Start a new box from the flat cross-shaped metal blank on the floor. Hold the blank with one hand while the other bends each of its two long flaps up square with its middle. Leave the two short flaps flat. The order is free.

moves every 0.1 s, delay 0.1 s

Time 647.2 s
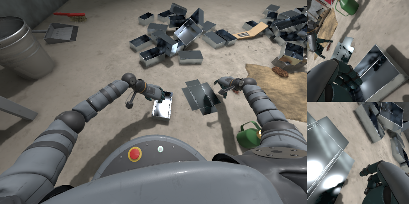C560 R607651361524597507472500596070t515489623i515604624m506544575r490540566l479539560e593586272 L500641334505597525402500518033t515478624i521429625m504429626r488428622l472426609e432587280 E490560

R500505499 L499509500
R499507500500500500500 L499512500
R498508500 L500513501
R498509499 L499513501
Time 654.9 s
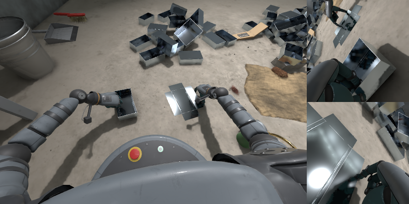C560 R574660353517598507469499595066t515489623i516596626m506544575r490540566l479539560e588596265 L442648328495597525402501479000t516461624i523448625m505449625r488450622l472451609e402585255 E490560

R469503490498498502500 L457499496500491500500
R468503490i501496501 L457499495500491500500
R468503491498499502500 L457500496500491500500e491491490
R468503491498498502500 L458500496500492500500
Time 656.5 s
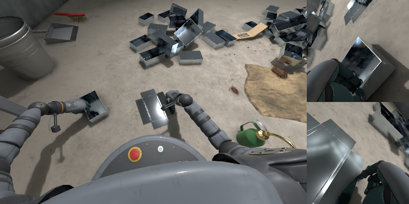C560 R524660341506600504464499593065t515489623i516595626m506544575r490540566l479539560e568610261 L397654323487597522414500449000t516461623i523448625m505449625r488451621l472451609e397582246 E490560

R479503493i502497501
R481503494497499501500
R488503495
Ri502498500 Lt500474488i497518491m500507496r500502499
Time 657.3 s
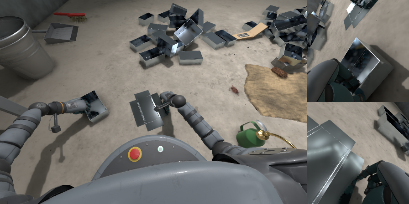C560 R516660339504600502462499593065t515489623i516595626m506544575r490540566l479539560e563611262 L397655323487597522414500449000t515461623i519448625m505449625r488451621l472451609e397582245 E490560

Li499516492
L501498501i497519491
Li495520490
Ri501498501 L500499500
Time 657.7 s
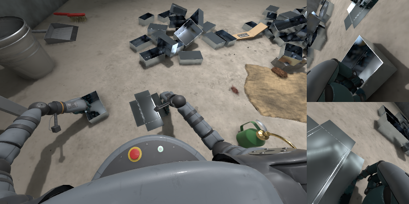C560 R516660339504600502462499593065t515489623i516595626m506544575r490540566l479539560e563611262 L397655323487597522414500449000t516462624i525449624m505449625r488450621l472451609e397582246 E490560

Lt502474488i499515493
hold
Li501513494
hold
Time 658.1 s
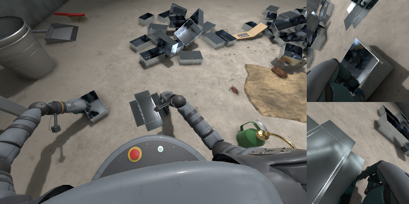C560 R516660339504600502462499593065t515489623i515595627m506544575r490540566l479539560e563611262 L397654323487597522414500449000t514461623i517448625m505449625r488451621l472451609e397582246 E490560

Ri502499500
Ri502500500 Li501515493
hold
Ri501501500
Lt501474488i498517492
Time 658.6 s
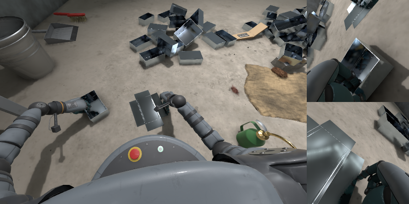C560 R516660339504600502462499593065t515489623i516595626m506544575r490540566l479539560e563611262 L397654323487597522414500449000t516461623i521447625m505449625r488451621l472451609e397582246 E490560

hold
Li496518491
Li493519490
hold
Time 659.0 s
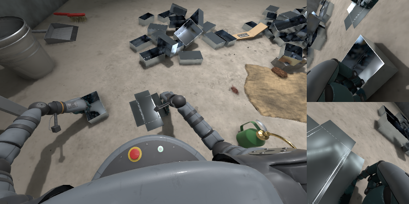C560 R516660339504600502462499593065t515489623i515595626m506544575r490540566l479539560e563611262 L397654323487597522414500449000t516462624i524449625m505449625r488450621l472451609e397582246 E490560

Ri502501500 Li496517491
Li497516492
hold
Ri502502500 Lt501479491i498512494m500505497r500502499
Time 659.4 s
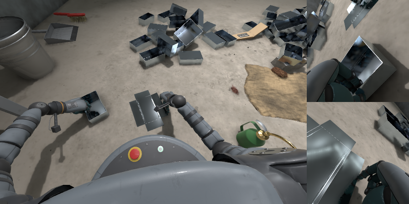C560 R516660339504600502462499593065t515489623i515595626m506544575r490540566l479539560e563611262 L397655323486597522414500449000t516462624i522449625m505449625r488450621l472451609e397582246 E490560

R500501499 Lt500493498i497504498m500502499r500501500
R502499500 Lt499500500i499500500m500499500r500499500
R503494501 Lt500501500i499499500m500499500r500499500l500498500
R503489501i500501499 L500498500t500502500i500498500m500498500r500498500l500497500
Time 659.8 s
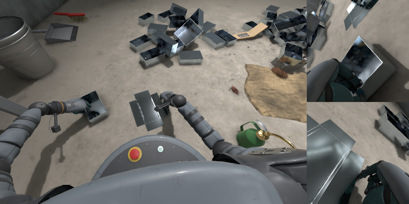C560 R517659339504600501462500593066t515489623i517597626m506544575r490540566l479539560e563611262 L397655323486597522414500449001t516463624i522447625m505448625r488449622l472451609e397582246 E490560

R503484501i499505499 L500493500i500498500m500498500r500497500l500496500
R504481501500498501500i498507498 L500488500t499505500i500494500m500493500r500492500l500493500
R505483500500495501500 L500484500t499509500i500489500m500489500r500491500l499485500
R505488500500491500500 L501481500t499507500i499490500m499489500r500488500l500489500
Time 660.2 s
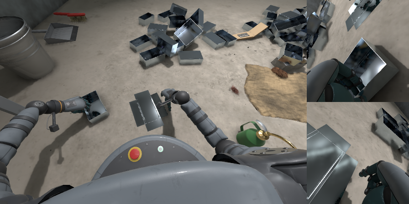C560 R518653339504600501461500592069t515489623i516602625m506544575r490540566l479539560e566610263 L397652323486597522414500449006t516466624i522444625m505445625r488445621l473446609e396581245 E490560

R506493499500488500500 L504478500500500499500l500493500
R506495498499486501500 L508478500500500498500l500495500
R506496498499485501500i500503499 L520484500499500497500i500499500l500496500e495492497
R506497498499485501500 L533492500498499495500e498496499
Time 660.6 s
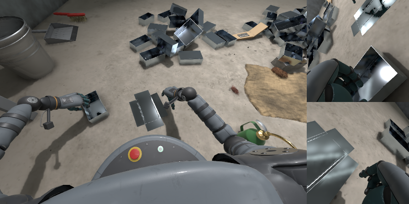C560 R521649339503600501443501582069t515489623i515601625m506544575r490540566l479539560e572606265 L400642323488597522414501449023t515472624i521434625m505434625r488434621l472433609e393577242 E490560

R506497498499486501500 L540497501498499494500e501502500
R506496498500486500500 L543499501499499493500e503506502
R506496497500485500500 L544499500498499493500e503505503
R506496498499485501500 L543499500498500494500
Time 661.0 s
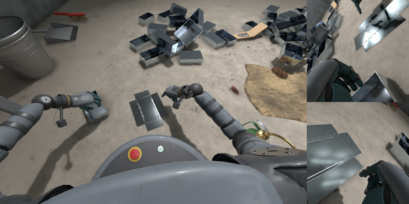C560 R523647338503600501426501567069t515489623i515602625m506544575r490540566l479539560e578602268 L418641324497598519415508448023t515473624i521434625m505434625r488433621l473431609e393577242 E490560

R507497498499486501500 L544499502499500494500
R506497498500486500500 L544500502499499495500
R506497498499485500500 L544502502
R506496498499485501500 L544503503
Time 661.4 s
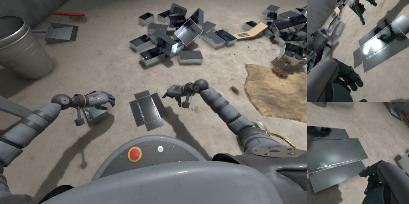C560 R526646337502600500413501549069t515489623i515603625m506544575r490540566l479539560e582598271 L438641324504598517416513447023t515473624i521434625m505434625r488433621l473431609e395580245 E490560

R506496497499486501500 L544503504
R506497497500486500500 L543503504
R506497498500487500500 L538503503
R505497499499489500500 L531503502
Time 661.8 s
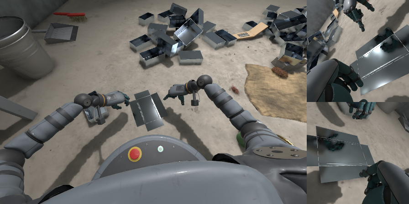C560 R528645336501600500405501531069t515489623i515603625m506544575r490540566l479539560e583595274 L455642326504598517416513447023t515473624i521434625m505434625r488433621l473431609e400585251 E490560

R502498499499494500500 L517501502
R500499500 L506500501
L500500500
hold
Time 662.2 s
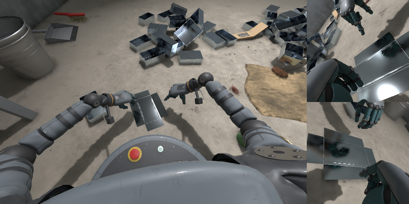C560 R529644335501600499402501521069t515489623i515603625m506544575r490540566l479539560e583594276 L464643327504598517416513447023t515473624i521434625m505434625r488433621l473431609e404588254 E490560

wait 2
R500500500 L500500499
R500501500
hold
L499500500
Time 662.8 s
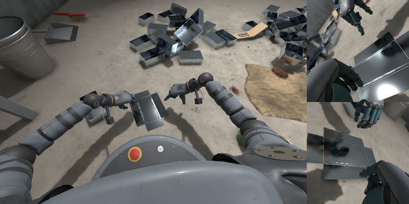C560 R529644335501600499402501521069t515489623i515603625m506544575r490540566l479539560e583594276 L464643327505598517416513447023t515473624i521434625m505434625r488433621l473431609e404588254 E490560

hold
L500500500
Lt500501501i500498501
Lt500509502i499488503m500507496r500505498l500501500
Lt500523502i497474502m500518478r501518485l503513495
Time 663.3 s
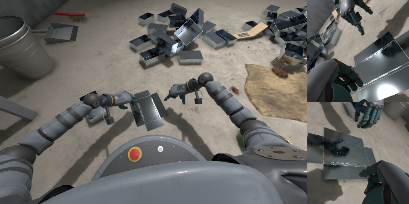C560 R529644335501600499402501521069t515489623i515603625m506544575r490540566l479539560e583594276 L463644327505598517416513447025t515474625i521432626m504434625r488434621l473431609e404588254 E490560

Lt501530500i496470499m501521462r502528464l506527480
Lt500530497i495474496m503514462r501519454l506527462
Lm501504477r501506463l502516461
Lm500501490r500498482
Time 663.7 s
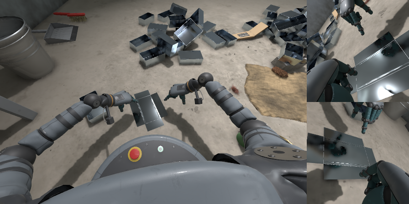C560 R529644335501600499402501521069t515489623i515603625m506544575r490540566l479539560e583594276 L463644327505598517416513447064t515507625i516398625m506457583r489461578l478462579e404588254 E490560

Lt500503499m500500495l501499488
Lm500500495r500500498l500498496
Ll500499497
hold
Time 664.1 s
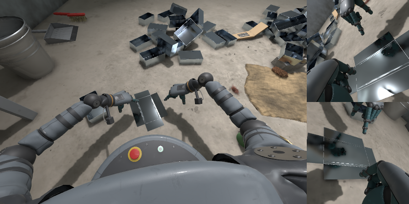C560 R529644335501600499402501521069t515489623i515603625m506544575r490540566l479539560e583594276 L463644327505598517416513447070t515512623i515397624m506457575r490460567l479461561e404588254 E490560

Rt506504501i500505498m500500501r500500501
Rt536527501i503515494m499501517r500497506l500500501
Rt557557487i507530483m497534547r498509535l499501517
Rt549581466i509535476m498587540r494552553l492526542
Rt509585453i508524481m499604506r493595530l483570532
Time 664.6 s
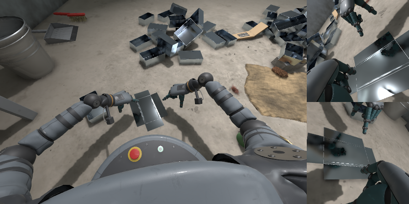C560 R529644335501600499402501521053t553514624i518617619m505547598r490538578l478538565e583594276 L463644327505598517416513447070t515512623i515396624m506457574r490460566l478461560e404588254 E490560

Rt486559464m501574479r494592495l483577507
Rt481530481m501520488r499545485l489551487
Ri501503496m500500499r500511492l497519487
Rt494498506i502494505m500470517r501489508l499505496
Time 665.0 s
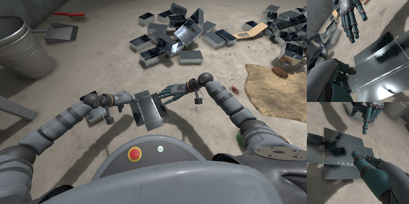C560 R529644335501600499402501521030t563599577i526639602m504649607r483637605l461615593e583594276 L463644327505598517416513447070t515512623i515396624m506457574r490460566l478461560e404588254 E490560

Rt491489514i503487511m500418508r503446515l502481512
Rt483482516i503481513m501399467r506408487l511435509
Rt478482511i502483510m501429443r506419447l517421475
Rt483488507i501490505m501476453r504459444l513446452
